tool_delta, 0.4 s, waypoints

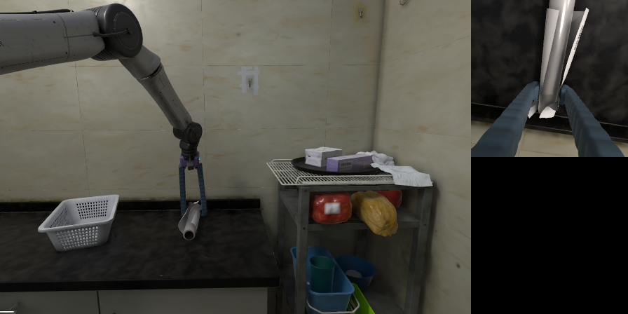R -197 453 1139, -3 94 34, -100 0 -7, 53. Camera 489, 0 17 99, 100 1 0

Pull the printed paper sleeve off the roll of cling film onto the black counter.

R503500499499504500519
